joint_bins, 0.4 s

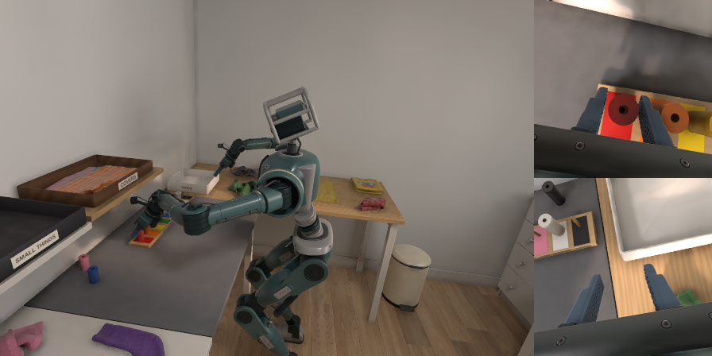R joints 99 83 -96 129 66 -67 -130, 449 -331 143, 58 1 -81, 1 -100 0, 52. L joints 83 43 -93 90 57 -59 -125, 623 219 49, 57 -2 -82, -3 -100 0, 40. Torso joints 280. Base. Camera -22 1230 732, 11 -93 -35, -99 -14 6

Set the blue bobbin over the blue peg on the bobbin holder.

128 128 128 128 128 128 128 122 140 142 126 147 134 119 133 92 129 128 128 128
